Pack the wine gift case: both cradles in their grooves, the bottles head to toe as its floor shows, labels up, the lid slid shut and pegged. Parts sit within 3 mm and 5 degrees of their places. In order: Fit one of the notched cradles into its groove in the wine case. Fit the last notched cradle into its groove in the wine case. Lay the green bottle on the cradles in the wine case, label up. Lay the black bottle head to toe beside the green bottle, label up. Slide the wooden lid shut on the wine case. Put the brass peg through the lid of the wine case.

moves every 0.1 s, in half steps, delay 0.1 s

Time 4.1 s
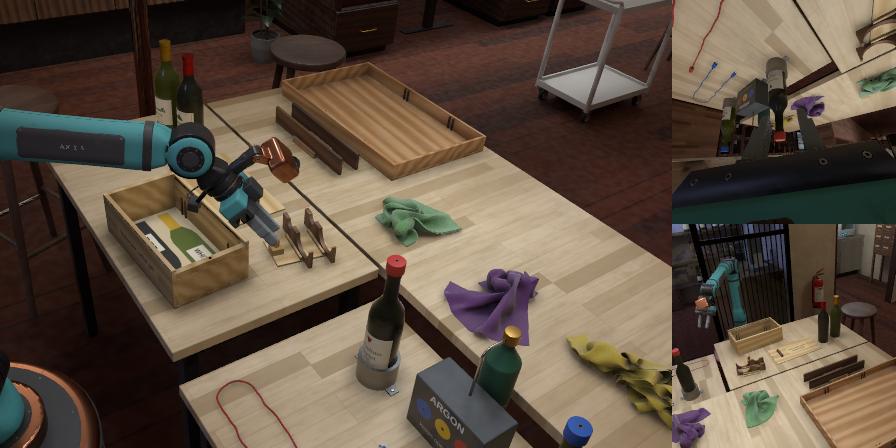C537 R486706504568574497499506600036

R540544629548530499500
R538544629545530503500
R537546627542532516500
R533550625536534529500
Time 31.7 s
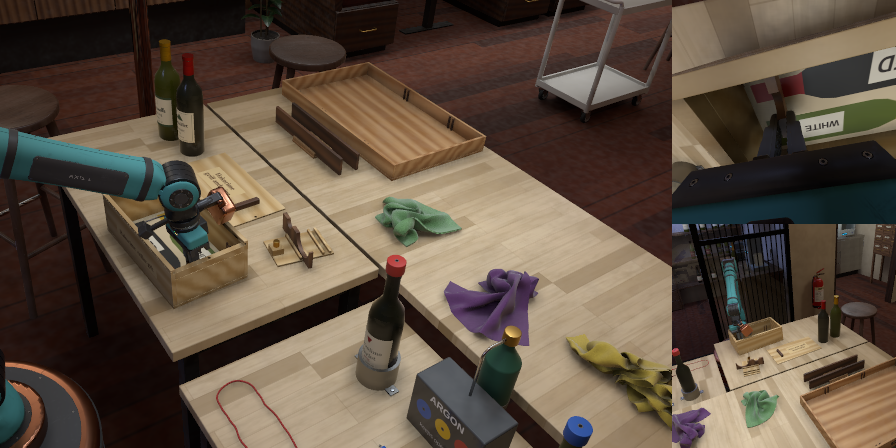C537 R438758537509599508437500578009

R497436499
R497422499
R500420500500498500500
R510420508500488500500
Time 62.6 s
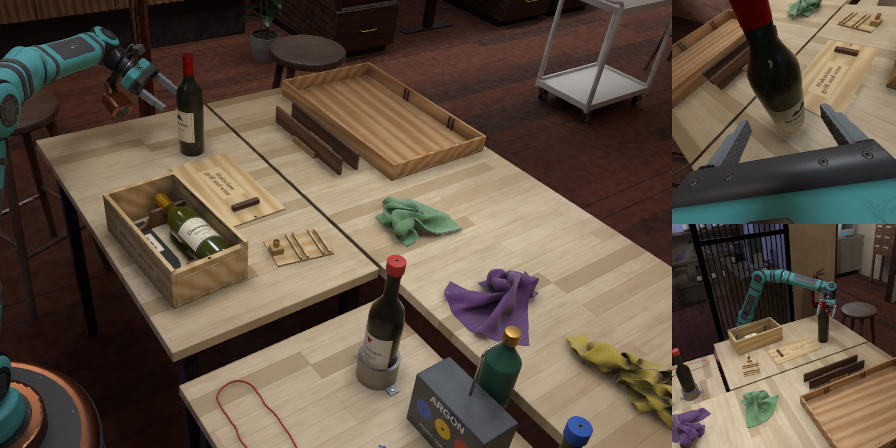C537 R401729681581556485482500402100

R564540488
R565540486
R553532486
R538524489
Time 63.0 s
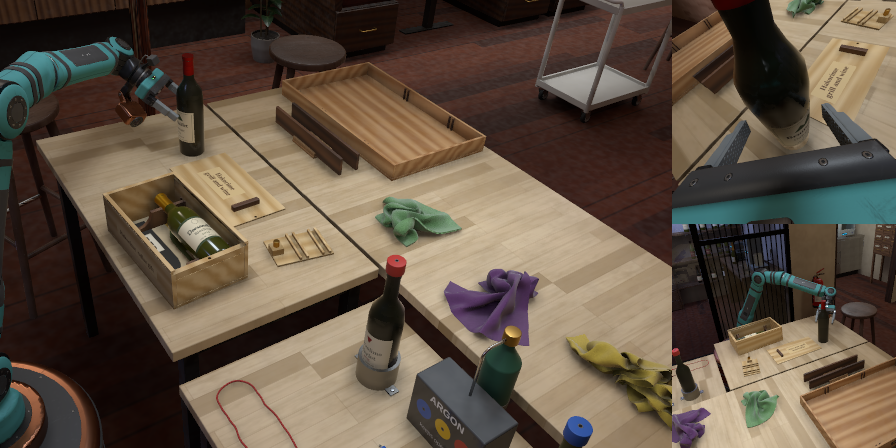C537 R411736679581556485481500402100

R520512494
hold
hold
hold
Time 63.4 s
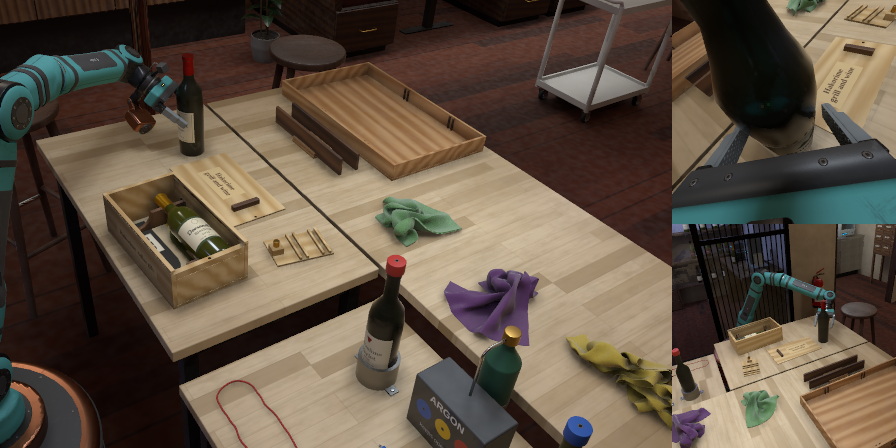C537 R416740678581556485481500402100

R501496497500500500460
R501496497500500500460
R501496497500500500460
R501496497500500500460
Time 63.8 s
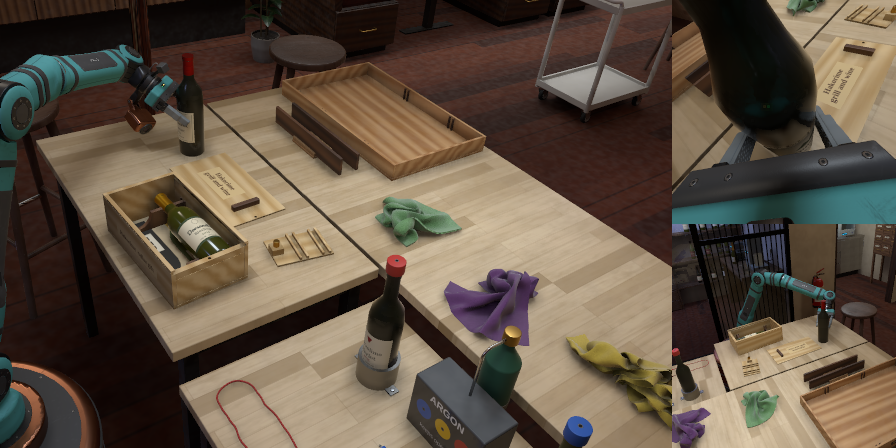C537 R416739678581556484481500402072

R501496497502500499490
R501486497500500500490
R499472496500500500490
R499450484501504504500
R500430464501508509500
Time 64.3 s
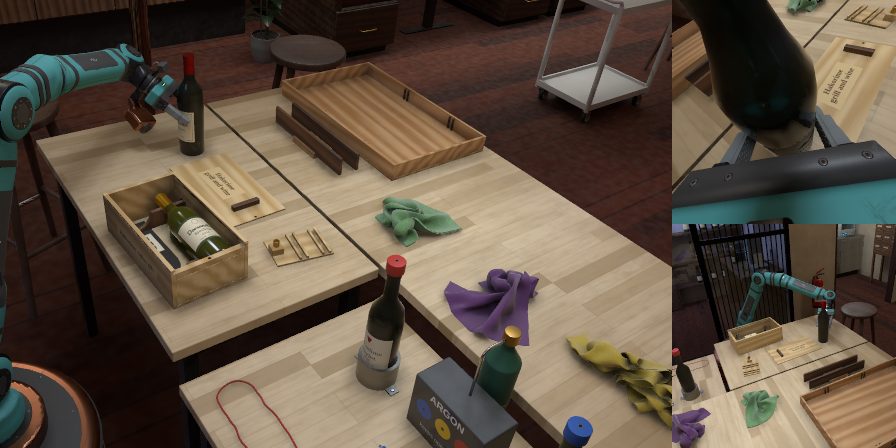C537 R417738678581557484481499402072

R497422430498522523500
R497430398497532538500
R496440378497540550500
R496450368499542553500
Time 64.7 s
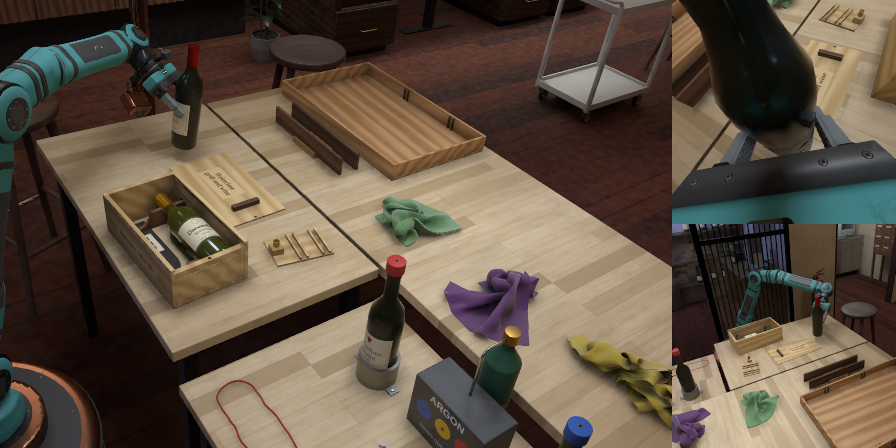C537 R416728666567569473469494405072

R493456367503542555500
R491460367506540556500
R491462367510538558500
R491466367512538557500
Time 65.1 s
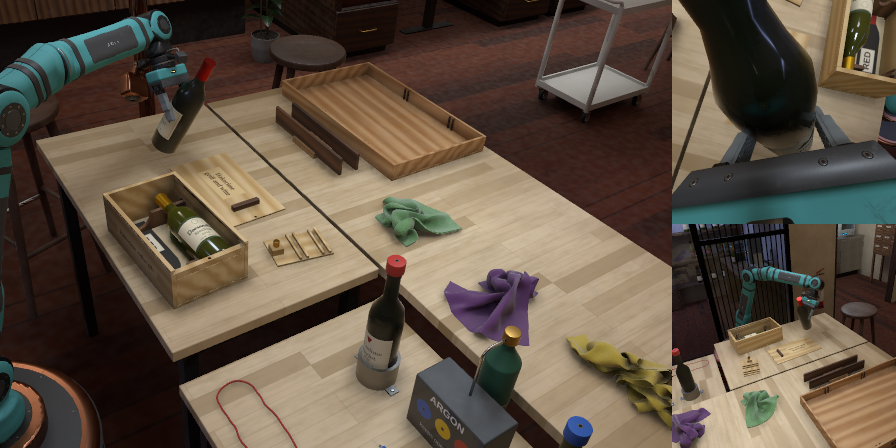C537 R414721640526589463449480416072

R489468368517536558500
R490470370520536556500
R488472371527534554500
R490474372531532554500
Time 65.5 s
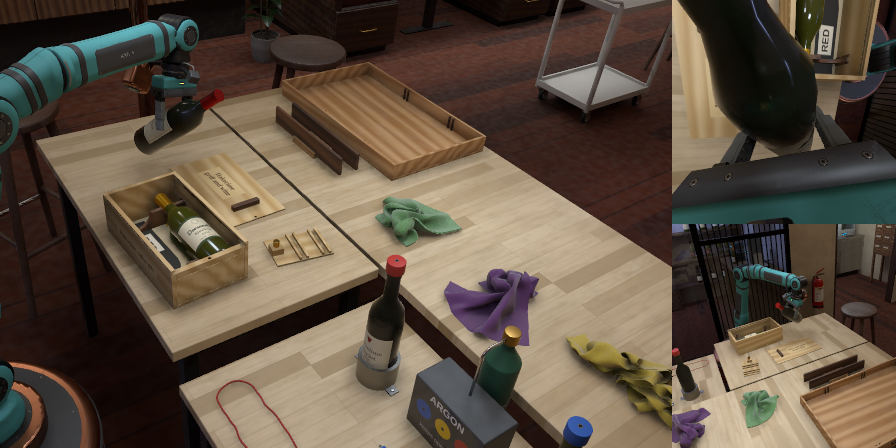C537 R412718621491595472441472424072

R491478374535530553500
R492480376540530550500
R492484376544530548500
R490488377548530543500
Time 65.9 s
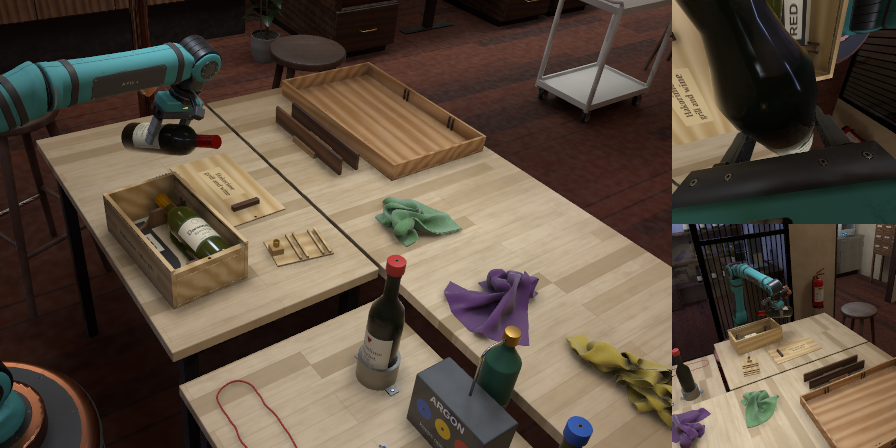C537 R410716599457590498437469429072

R491492379550530539500
R492496383554528534500
R493502389553526529500
R493508396552524523500
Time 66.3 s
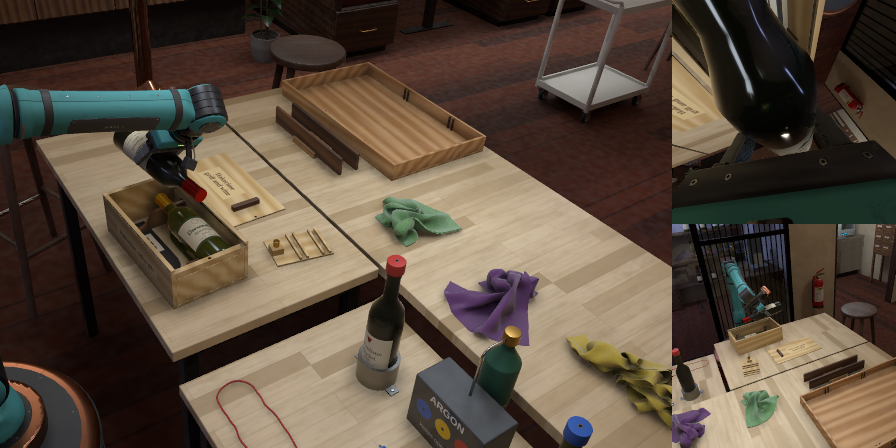C537 R409716576440570539430478432072

R495516417534516516500
R496520443517508508500
R497518471504502502500
R498512489
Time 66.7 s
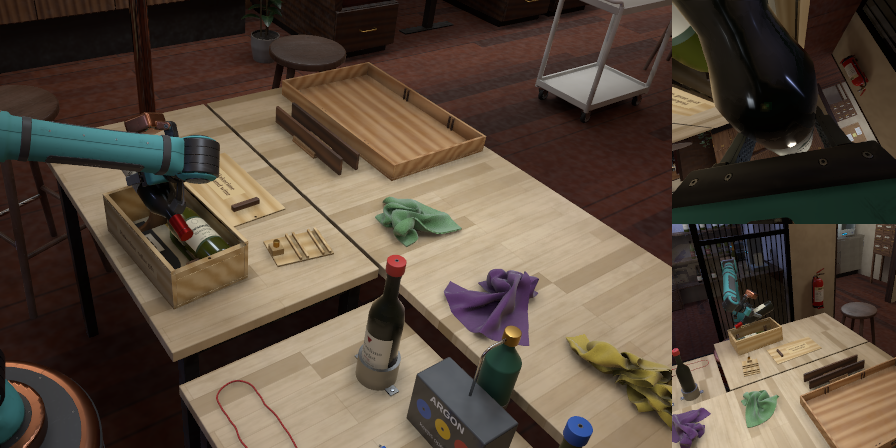C537 R408720564439559553427484434072

hold
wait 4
R497494499
hold
R497492499502500503500
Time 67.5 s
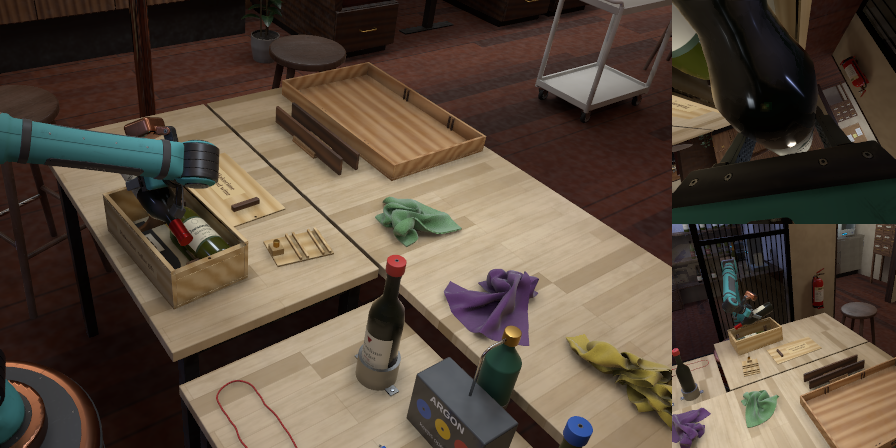C537 R408722564439559553426483434072

R497492499
hold
hold
R499498498501500504500
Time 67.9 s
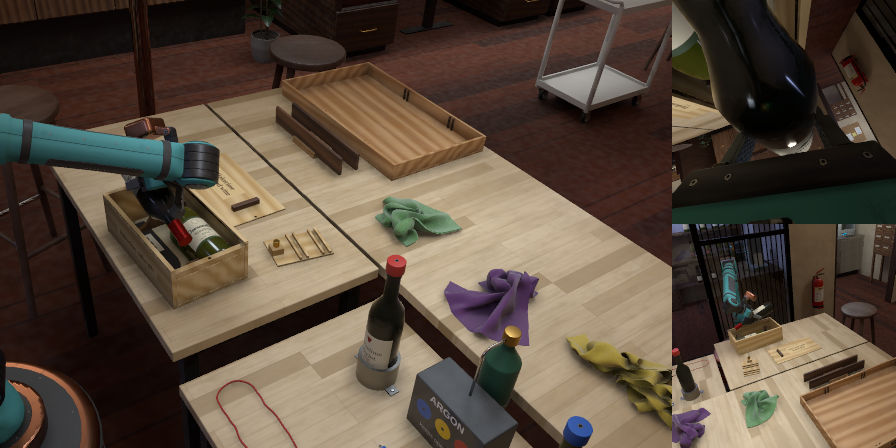C537 R408722564439558553427483434072

R499506498500498507500
R496518498497496514500
R496528498495494518500
R493540497489492524500
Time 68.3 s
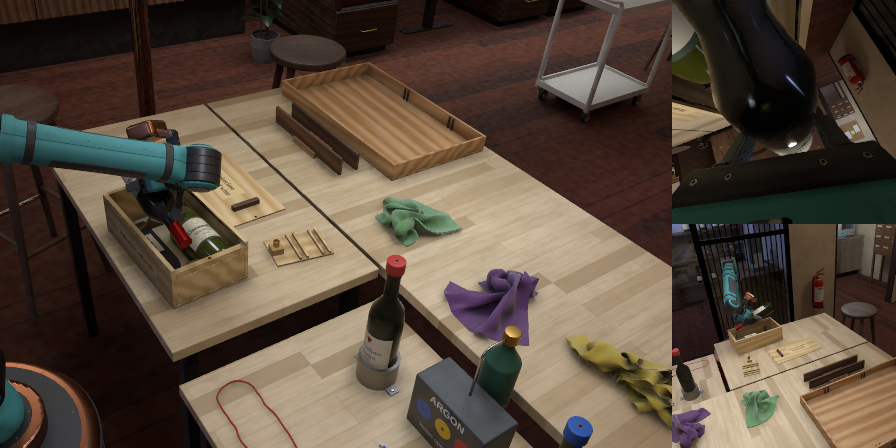C537 R407723564436557552428480434072

R494546494483490528500
R494550494480488528500
R494548494482490524500
R495542496488492518500
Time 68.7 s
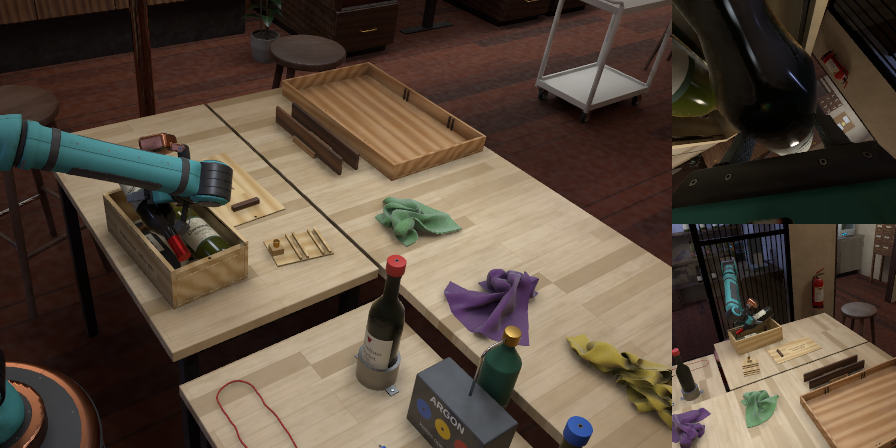C537 R407732564426551543436464432072

R495534496492494513500
R496524498496496508500
R496514498
R499504498499500503500
